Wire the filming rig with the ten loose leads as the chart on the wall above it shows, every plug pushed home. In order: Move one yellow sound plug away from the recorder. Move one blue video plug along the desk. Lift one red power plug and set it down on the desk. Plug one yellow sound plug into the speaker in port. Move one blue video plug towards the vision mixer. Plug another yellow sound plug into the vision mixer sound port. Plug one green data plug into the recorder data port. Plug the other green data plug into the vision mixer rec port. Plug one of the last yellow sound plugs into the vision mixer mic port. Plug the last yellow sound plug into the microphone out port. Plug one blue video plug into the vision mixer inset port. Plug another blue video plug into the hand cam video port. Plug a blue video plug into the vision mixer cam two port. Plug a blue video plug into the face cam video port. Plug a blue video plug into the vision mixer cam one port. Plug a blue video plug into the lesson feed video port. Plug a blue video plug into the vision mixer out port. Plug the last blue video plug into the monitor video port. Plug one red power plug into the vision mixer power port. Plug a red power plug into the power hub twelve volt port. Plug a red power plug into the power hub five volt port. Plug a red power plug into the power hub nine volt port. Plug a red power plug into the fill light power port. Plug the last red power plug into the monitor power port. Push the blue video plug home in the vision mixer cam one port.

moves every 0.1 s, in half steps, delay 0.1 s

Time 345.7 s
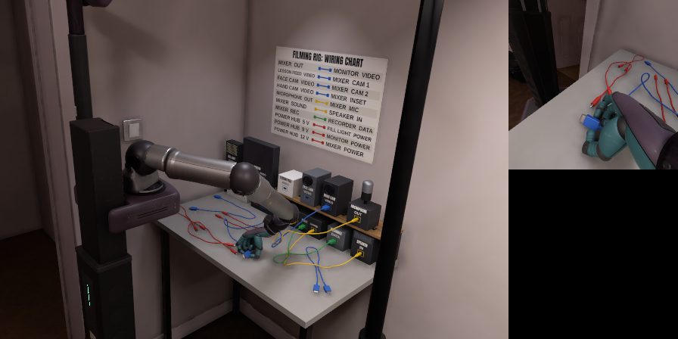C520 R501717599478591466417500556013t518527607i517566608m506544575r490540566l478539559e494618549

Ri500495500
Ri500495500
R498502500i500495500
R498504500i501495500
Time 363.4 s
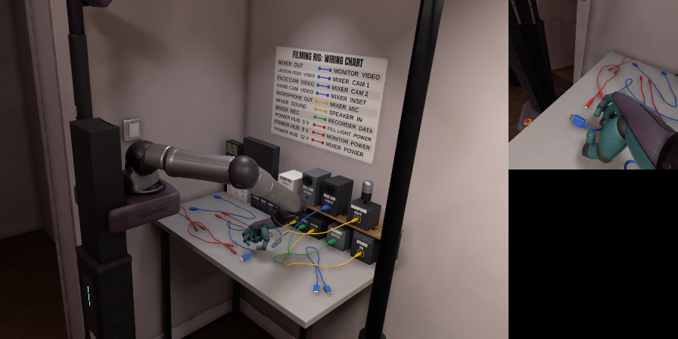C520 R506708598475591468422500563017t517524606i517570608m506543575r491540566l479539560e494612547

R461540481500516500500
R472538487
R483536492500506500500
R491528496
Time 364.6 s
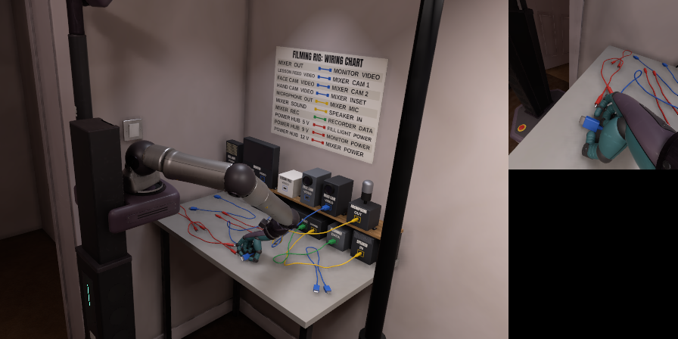C520 R500717595472591471428500569017t517524606i517570608m506543575r491540566l479539560e491616542

Rt501505500i501495500
hold
R498502500i500495500
Rt499498500i500495500
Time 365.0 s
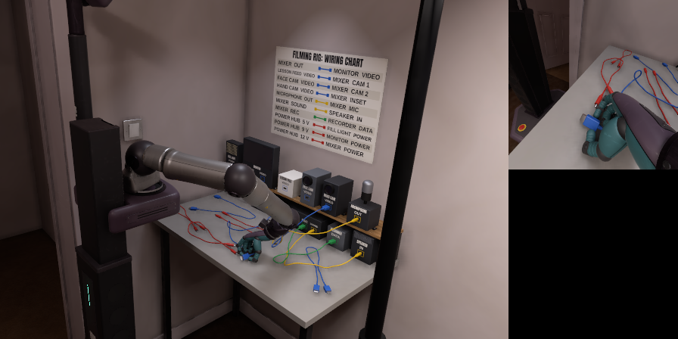C520 R500717595472591471428500569012t518527606i518566608m506543575r491540566l479539560e491616542

Ri500495500
Rt499497500i501495500
R498502500i500495500
Ri500495500
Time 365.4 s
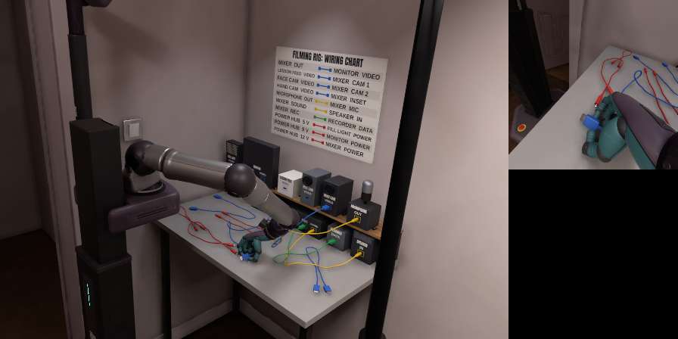C520 R500717595472591471428500569011t518526606i518560608m506543575r491540566l479539560e491616542

Ri500495500
R498504500i500495501
Ri500496500
Ri500495500
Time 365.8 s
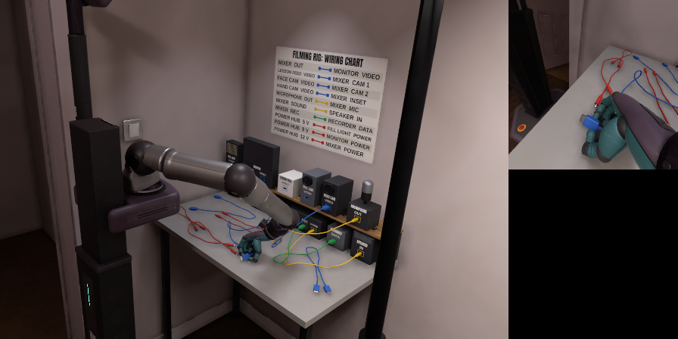C520 R500717595472591471428500569009t518525606i519555608m506543575r491540566l479539560e491616542

R499502498
Ri501496500
Ri500498500
Rt500511497i502491494m500500498r500500499l500500499
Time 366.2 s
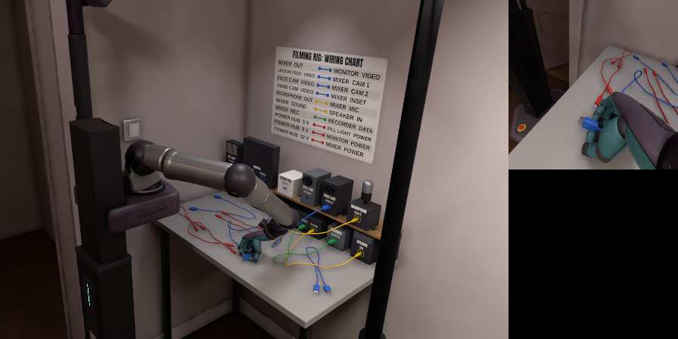C520 R500717595472591471428500569007t518525606i519551608m506543575r491540566l479539560e491616542

R499504498t501522491i504482485m500500497r500500497l500500497
Rt503530485i506477478m500500497l501500497
Rt503529483i506476478m500500497r500500497
R494504501t503529481i507474476m500500497r500500497l501501498
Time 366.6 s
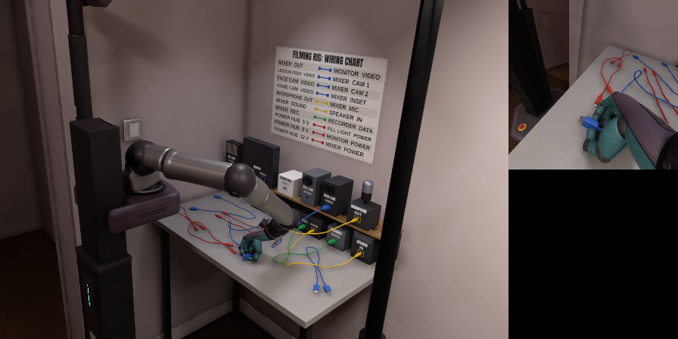C520 R500717595472591470428501570002t518530607i519551608m507543572r491540563l479539557e491616542

R494504501i507474474m500500497l500500498
Rm500500497r499500497l500500498
Rm500500497r499500497l500500498
hold
Rt502524481m500500497r500501498l500501498
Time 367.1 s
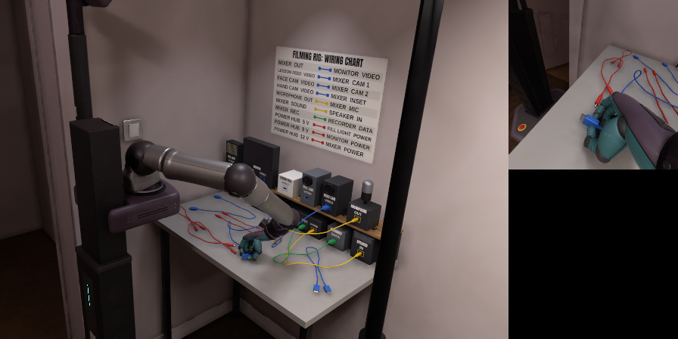C520 R500717595472591471428500569000t519534607i519553609m507543567r490540559l479540554e491616542

hold
hold
Rm500500498r500501499l502497502
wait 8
R496496501
R499488498
R512478491
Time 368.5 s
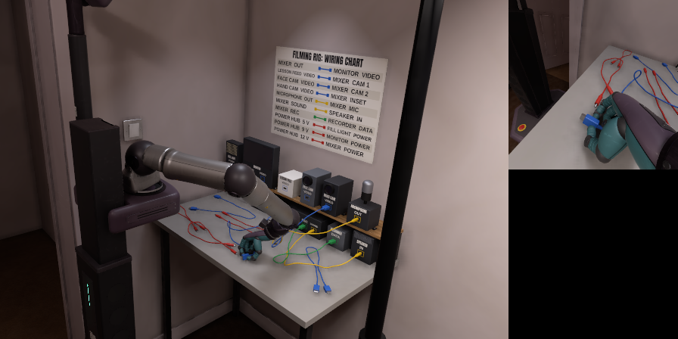C520 R500717595472591471428500569000t519534607i519554609m507543563r490541557l480538554e491616542

R532470479
R553478467
R565490460500502500500
R562506463
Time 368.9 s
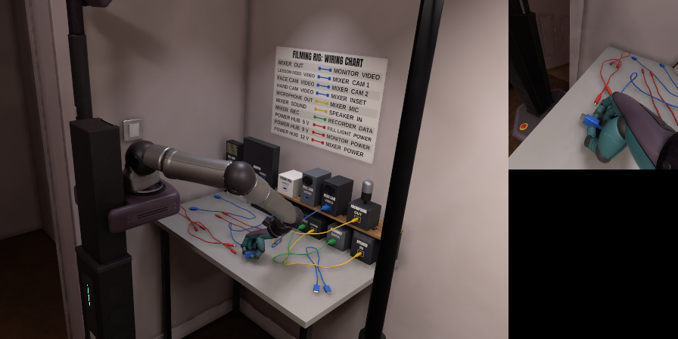C520 R504714592472591471428500569000t519534607i519554609m507543563r490541557l480538554e491614542

R548518470
R527520480e504528509
R512518491e501524504
R503510497
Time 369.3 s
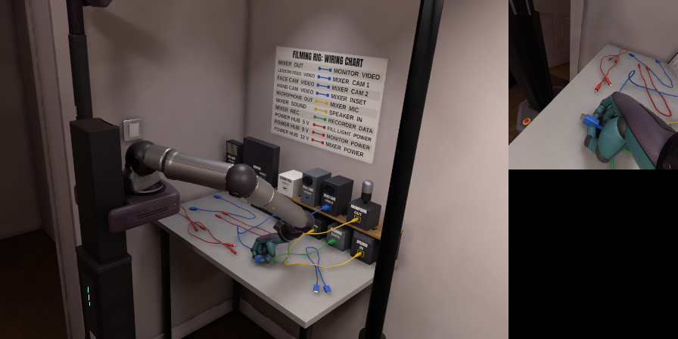C520 R512715587471591471429500570000t519534607i519554609m507543563r490541557l480538554e492618544

hold
R498502500
hold
hold
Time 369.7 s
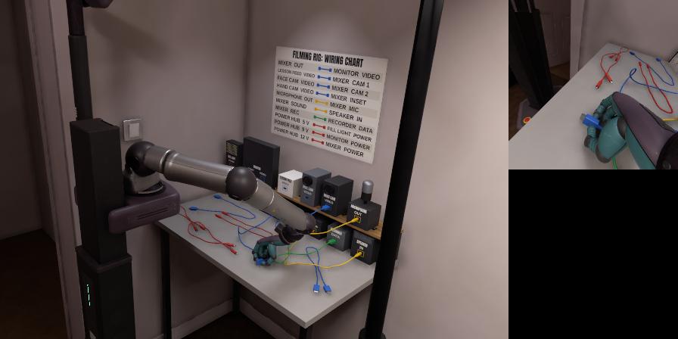C520 R513717587471591471429500570000t519534607i519554609m507543563r490541557l480538554e492620544

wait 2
R498494500
R498486501
R497478503497496495500
R495470505490492489500
R492472508480486479500
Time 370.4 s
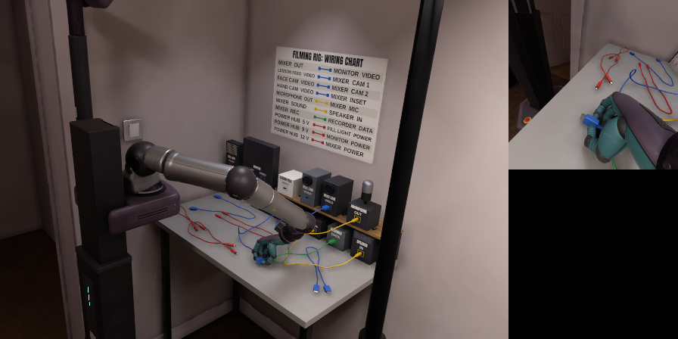C520 R513716587472591471428500570000t519534607i519554609m507543563r490541557l480538554e492618544

R489476514470480468500
R486486517461476458500
R485494519454472452500e516414572
R485498519454470450500e517424586
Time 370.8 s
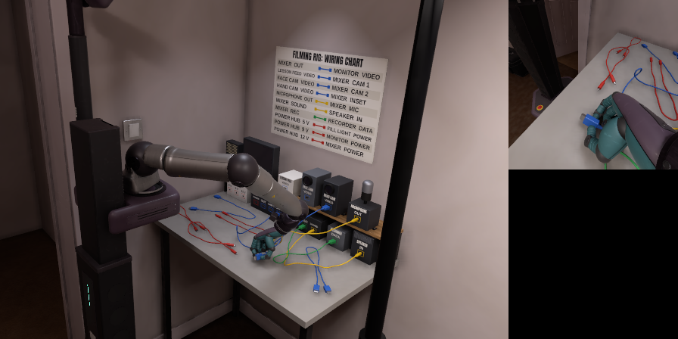C520 R513712588488589456424520562000t519534607i519554609m507543563r490541557l480538554e493608547

R486500517458472453500e514436590
R489500514467478464500
R491500510475484474500
R494500507487490485500
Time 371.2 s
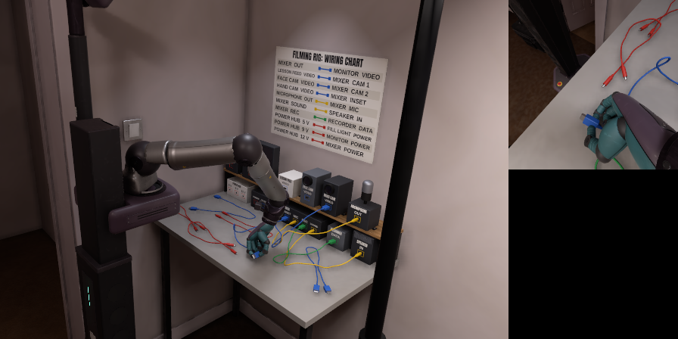C520 R512712590516576437425551542000t519534607i519554609m507543563r490541557l480538554e496597560

hold
hold
hold
hold
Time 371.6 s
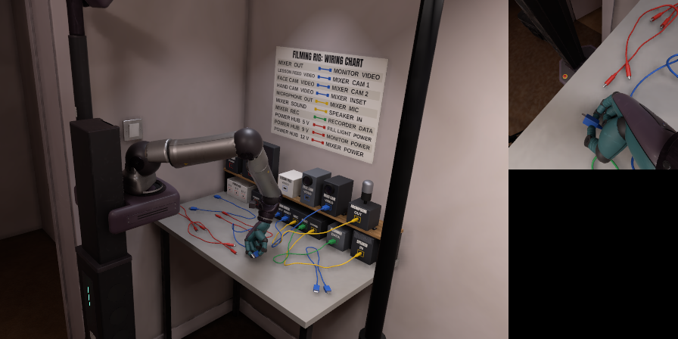C520 R512712590524571433427558535000t519534607i519554609m507543563r490541557l480538554e496595565

Rt501513492i504483489l499500500
Rt500501500i500499500l500500501
Rt500498500i500502500l501500500
Rt500496500i499504500l501500500
Rt500491498i499512498m500500503r500500502l500500501
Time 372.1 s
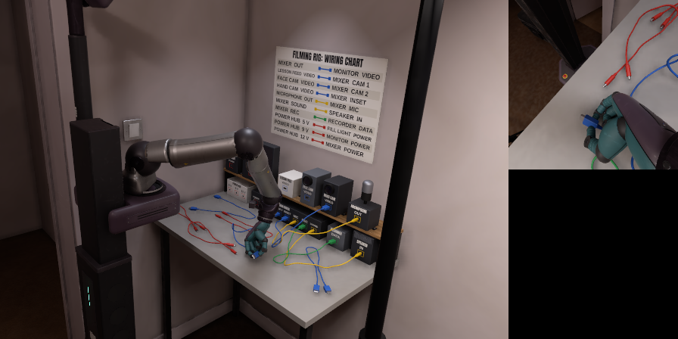C520 R512712591524571433427558535002t519533608i518555610m507543563r490541557l479538554e496595565

Rt499488499i499515498m500500506r500500504l500501503
Rt499495499i499510499m500501507r500499503l500500503
Rt499501500i500503500m500500506r500497504
Ri500499500m499500505r500498504l500500501
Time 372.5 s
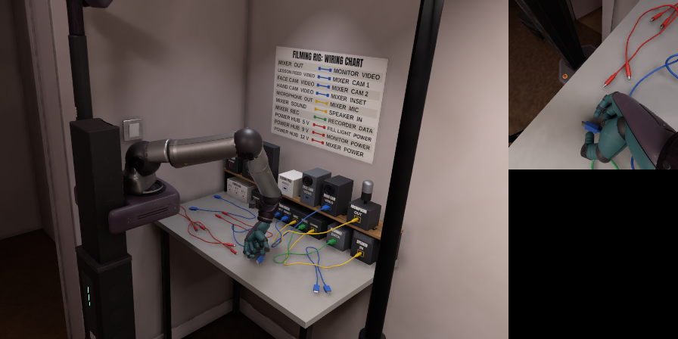C520 R512712591524571433427558535019t518522607i517569608m507543568r490541560l479538557e496595565

Rt499503500
Ri500499500m500500502l500501501
Rm500500501r500501501
Rr500501501l500501501
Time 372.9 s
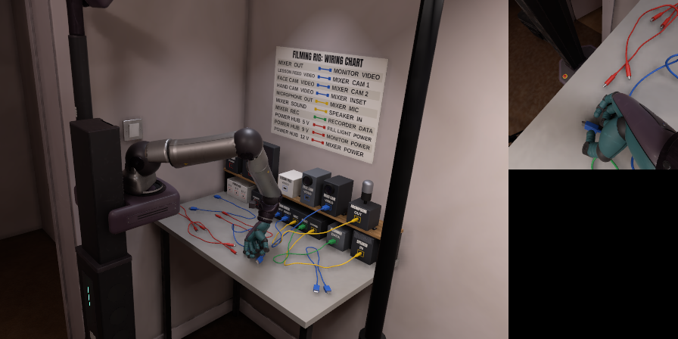C520 R512712591524571434427558535014t517526607i517568608m506543574r490539564l478538558e496595565

Rr500501501
Rr500500502l500501501
R498496500t500497500i499502500
R498490500498500500500
R500482500501502502500
R501474502506506508500i500501500
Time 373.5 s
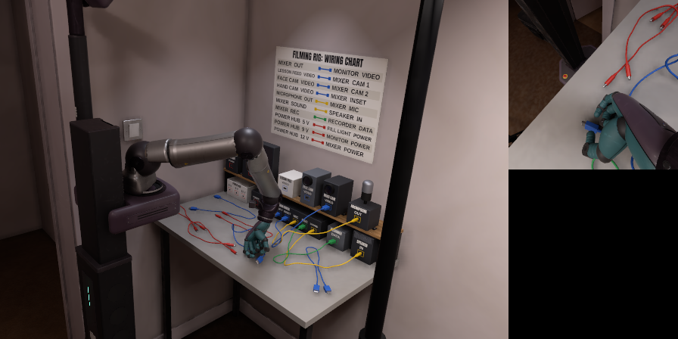C520 R512711590524570433427558535017t517524607i517569608m506543574r490540566l478539559e496595565

R507470504517510516500
R515470508527516527500
R521476509536522537500
R526482512543528545500e495568433
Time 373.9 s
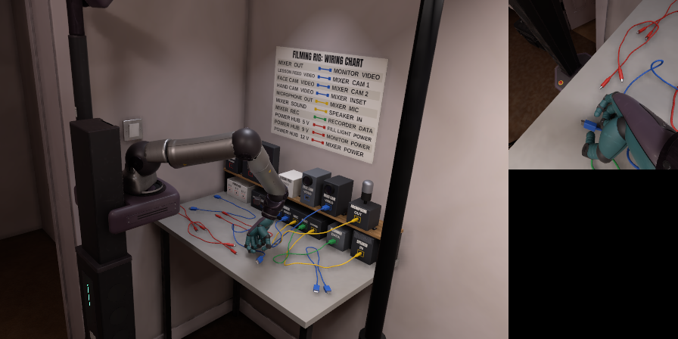C520 R513707592514578439424548544018t517524607i517570608m506543574r490540566l478539559e495594561

R528488513546530548500e497584442
R526492512547530546500e499594452
R520494511540526540500
R515496508530520530500
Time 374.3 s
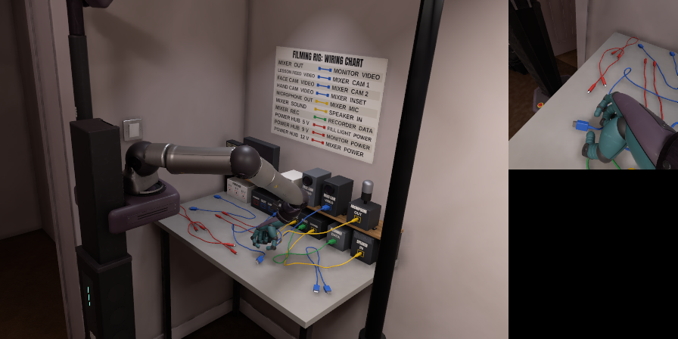C520 R516706594485590459425516564018t517524607i517570608m506543574r490540566l478539559e494605551

R509496504520512519500
R503498503
R500498502505502505500
hold
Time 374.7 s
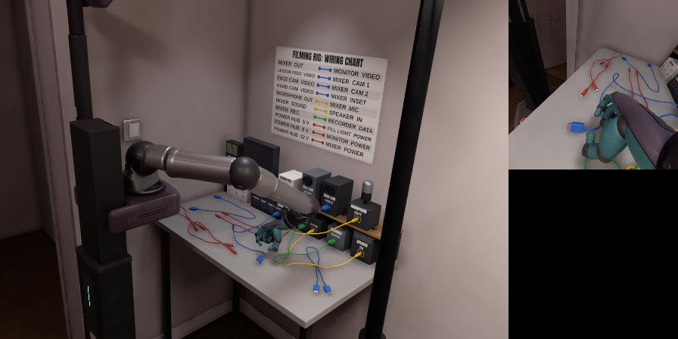C520 R517705596472592471428500570018t517524607i517570608m506543574r490540566l478539559e494613549

hold
hold
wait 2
R491508494500490500500
R484518488500480500500
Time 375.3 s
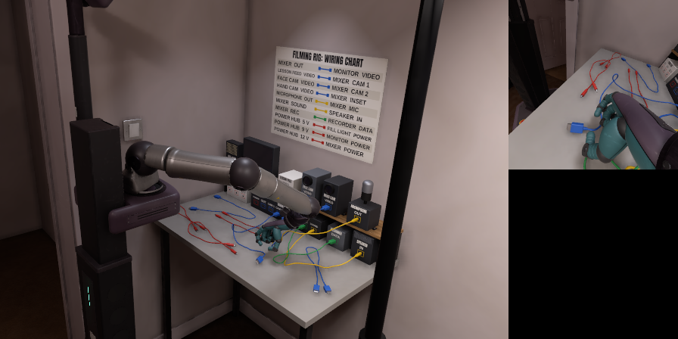C520 R517705596471591471428499570018t517524607i517570608m506543574r490540566l478539559e494614549

R475534482498464500500
R470546479499456498500
R474550480499462498500
R481546485500472500500
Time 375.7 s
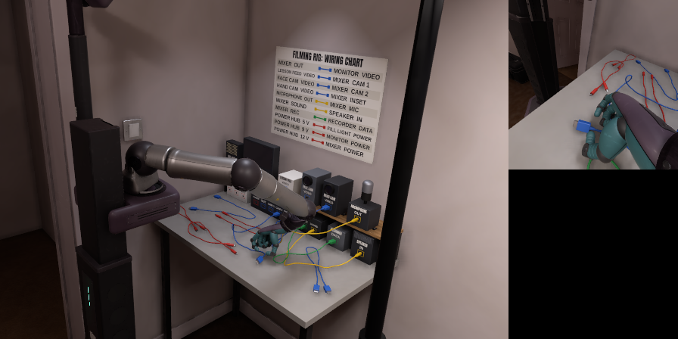C520 R514711593477591466417500556018t517524607i517570608m506543574r490540566l478539559e495615551

R490536491
R493526496
hold
R498506500
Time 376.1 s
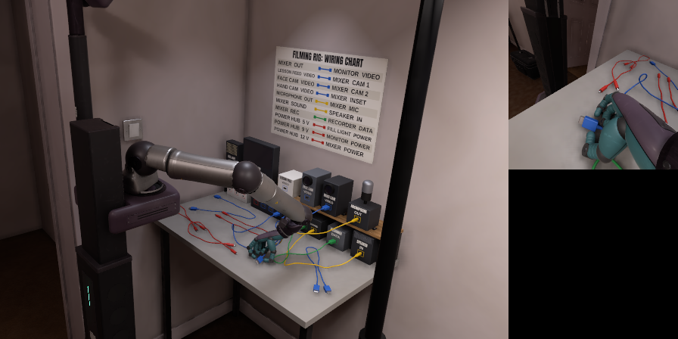C520 R513717591480591465413500548018t517524607i517570608m506543574r490540566l478539559e496618553

hold
hold
hold
Rt500505500i500495500
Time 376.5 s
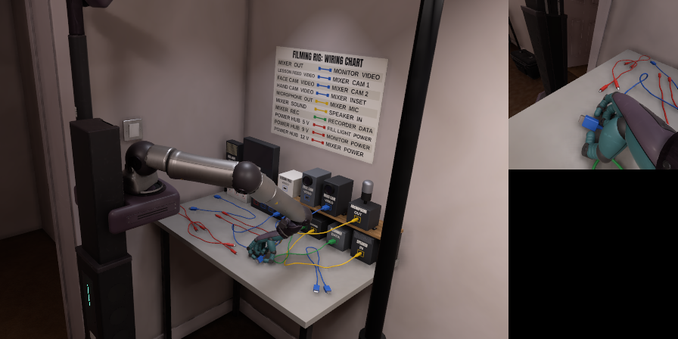C520 R513717591480591464412500548018t517524606i517570608m506543574r490540566l478539559e496619554

hold
R498502500i501495500
Ri501495500
Ri501495500
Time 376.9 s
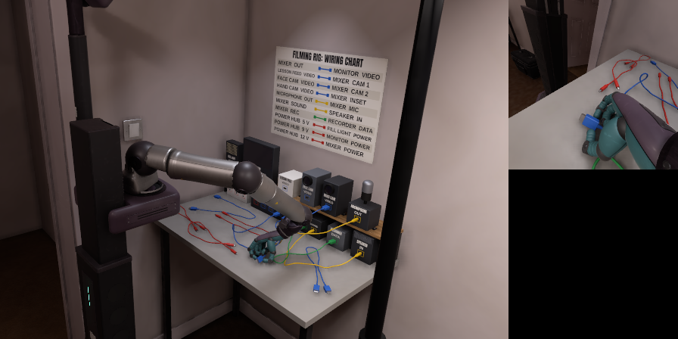C520 R513717591480591464412500548012t518528606i518565608m506543574r490540566l478539559e496619554

Rt499497500i500495500
R496502501i500495500
Ri500495500
R498502500i500495500
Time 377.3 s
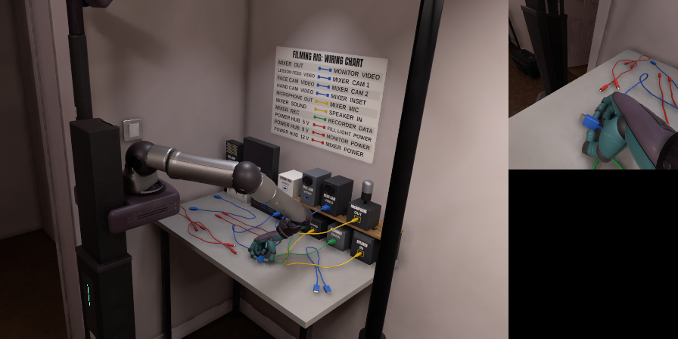C520 R513717591480591464412500548010t518526606i518559608m506543574r490540566l478539559e496619554

Ri500495500
Ri500495500
R498504500i500495500
Ri500495500
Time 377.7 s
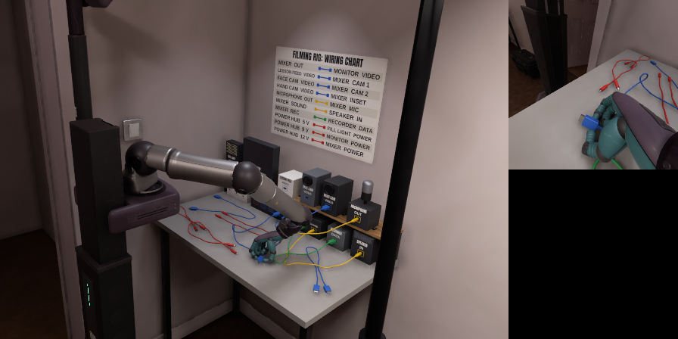C520 R513717591480591464412500548008t518526606i519554608m506543574r490540566l478539559e496619554

R498502500i501496499
Ri501496499
Rt500510497i502491494m500500499r500501498l501500499
Rt501522492i504483486m500500497r500500497l501500497
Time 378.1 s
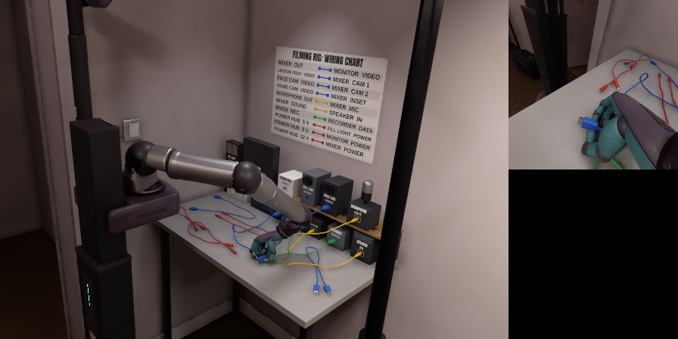C520 R513717592480591464412500548006t518526606i520550607m506543574r490540566l478539559e496619554

Rt503530485i506477479
R496504499500500500500t502528484m500500497r500500497
R494504499t503529480i507474475m500500497r500500497l500500498
R494504499m500500497l500500498
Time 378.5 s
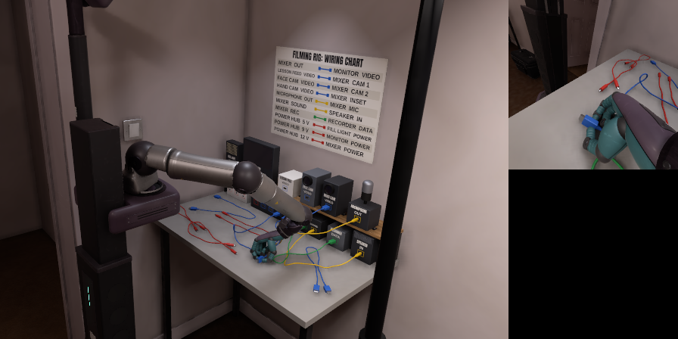C520 R513717591481591464412500548001t519532607i519551609m506543570r491540563l479539557e496618554

Ri507473473m500500497r500500497l501501498
Rt502525480m500500497r500500497l501501498
hold
Rt502524481m500500497r499501497l500500498
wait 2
R496494501m500501498r500501499l500501499
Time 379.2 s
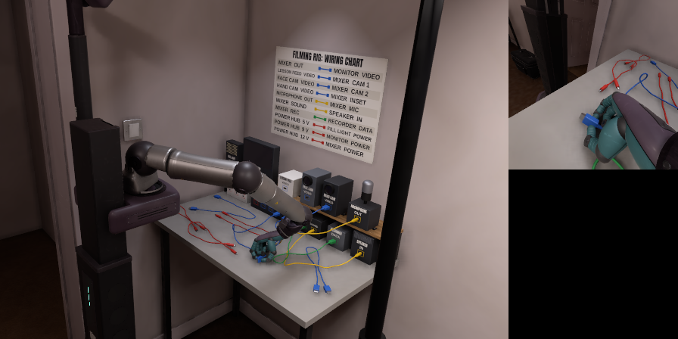C520 R513717591480591464412500548000t519534607i519554609m506543564r490540557l479540552e496619554

R496482501500502500500
R495456503502508499500
R496428507505520495500t501520485i507472476m500501499r500501499l500501499
R495396513511540490500t500516488i506475480m500501498r500501498l500501498
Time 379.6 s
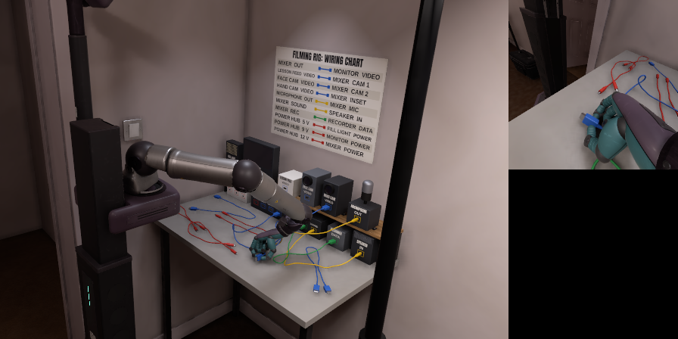C520 R513714592480592465413500550000t519534607i519554609m506544563r490541557l479541552e496617553

R493372521515558487500t500512491i505478484e451412402
R492354527519576482500t499509493i504481487r499501499
R488344532522588478500t500512491i505479485m500500501r499502500
R485338536519596474500t500515489i505477482l500500501
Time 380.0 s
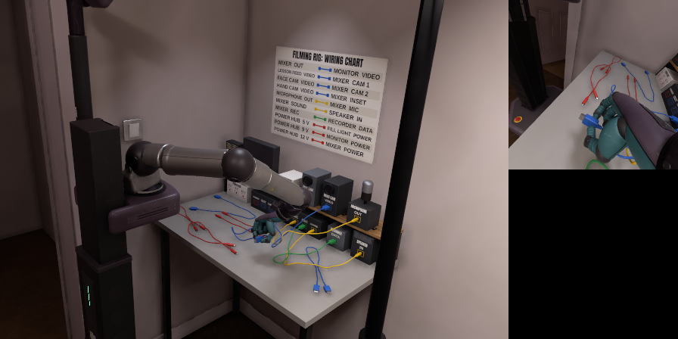C520 R512695595479595479432501574001t519533607i519553609m506545561r490542555l478542550e490604540

R485340538517598473500t501519487i506475480
R485356538511600480500t502521485i507474477m500500501
R487376536507600489500t502524482i507472473
R490404535504600501500t502525481i508471472
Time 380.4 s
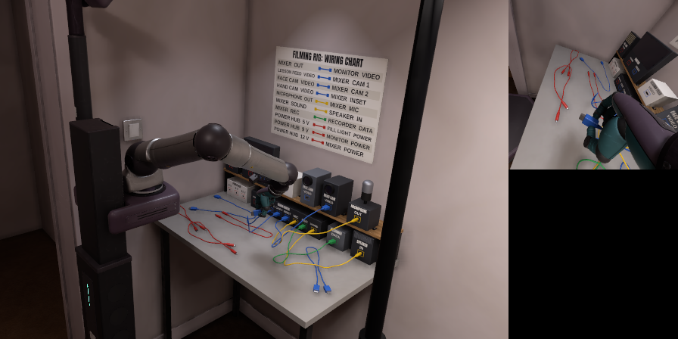C520 R511671602486599495478501598001t519533607i519553609m506545562r490544555l478542551e473583525

R492426533503600513500
R493442529506600520500
R494452527511600525500
R494456525515602524500
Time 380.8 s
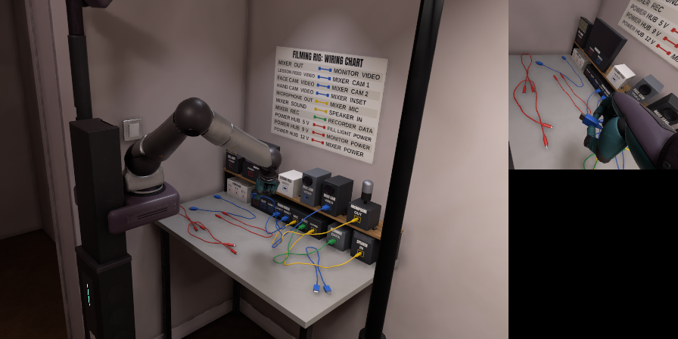C520 R510659607480598506531500595000t519534607i519553609m506545562r490544555l478542551e460566525

R494458525517602524500
R493458523520600521500
R493460523522600520500
R491460522525600514500
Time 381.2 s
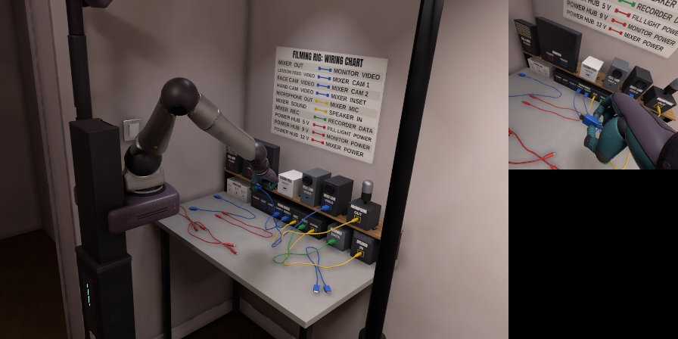C520 R509653612477593527576500565000t519534607i519553609m506545562r490544555l478542551e450554530

R488460524528600513500
R486460523529600507500
R486462525530600505500
R484464525527600500500
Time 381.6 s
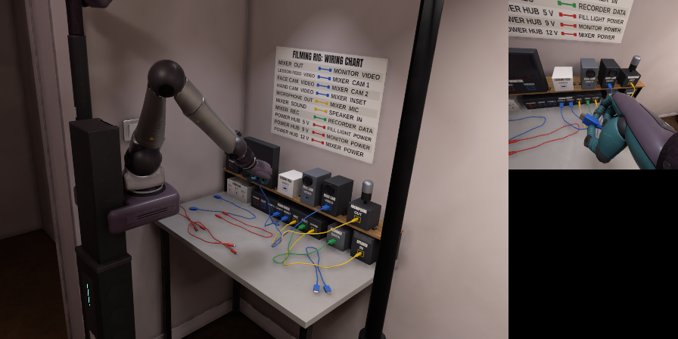C520 R508646617492586550599500517000t519534607i519553609m506545562r490544555l478542551e441544538

R484470523525598498500
R483482519517598496500e478450630
R485494511509598496500e509468619
R485510503498598500500e551492598
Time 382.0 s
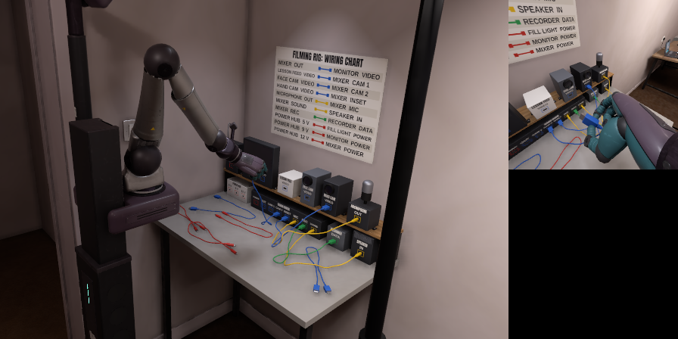C520 R507642621521579557594500465000t519534607i519553609m506545562r490544555l478542551e435535554

R484522496490598506500e595518578
R483536494487600513500e628540569
R481542493486600517500e643558573
R481546495487602520500
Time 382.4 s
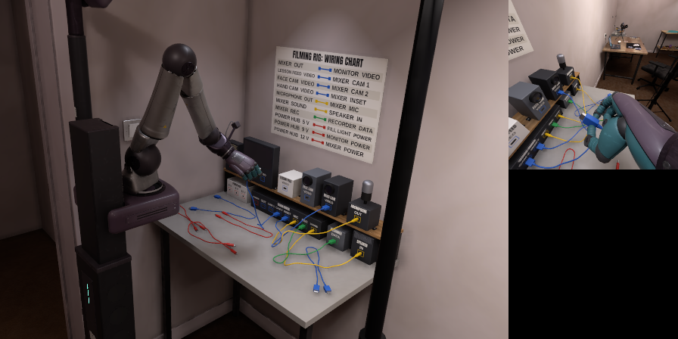C520 R506644620545581537563501422000t519535607i519553609m506545562r490544555l478542551e445535567

R482546496489602522500
R486546497493602523500
R489548495495600521500t501523483i508470471
R492558490500596518500
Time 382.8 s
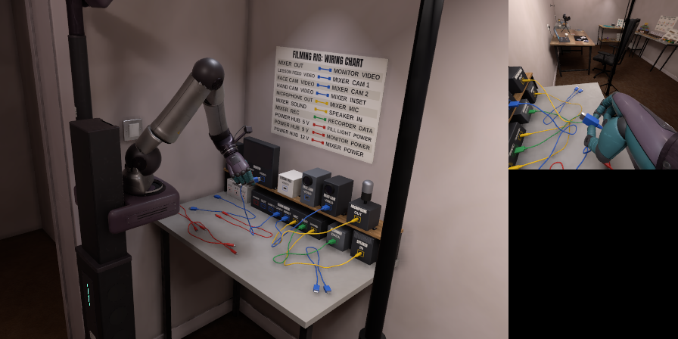C520 R504651618549587507513501401000t519535607i519554609m506545562r490544555l478542551e465545578

R496574481505590515500e582580527
R500596467508580510500e576582508
R503618453512570503500e571584494
R503636443513562497500e567586487
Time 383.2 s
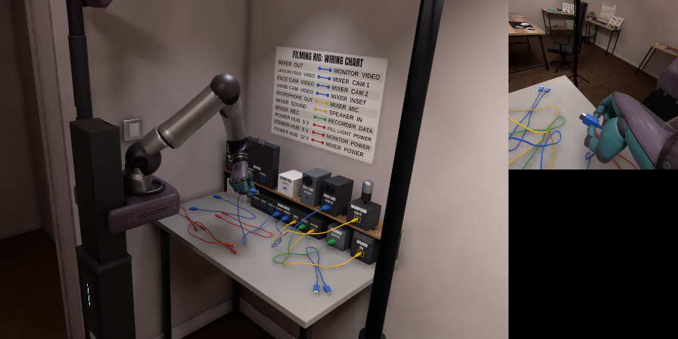C520 R503663615540591488466502406000t519535607i519554609m506545562r490544555l478542551e477557584

R504646439514556493500e562588480
R504648437514552491500
R507646436515548489500
R510628432515540487500
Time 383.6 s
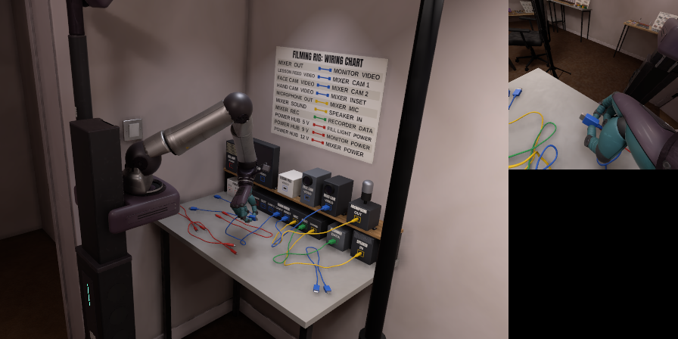C520 R504686605539590482439510421000t519535607i519554609m506545562r490544555l478542551e487571582

R514608431516528483500
R519580428519514480500
R523556427520502478500
R528540426520492474500
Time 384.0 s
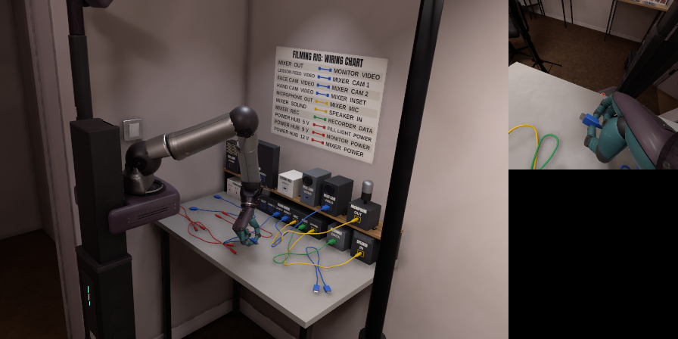C520 R507702595544588483430522433000t519535607i519554609m506545562r490544555l478542551e492580576

R532530425521486472500e487488440
R532528425521484472500
R532526425521484472500i508470470
R531524429520484474500
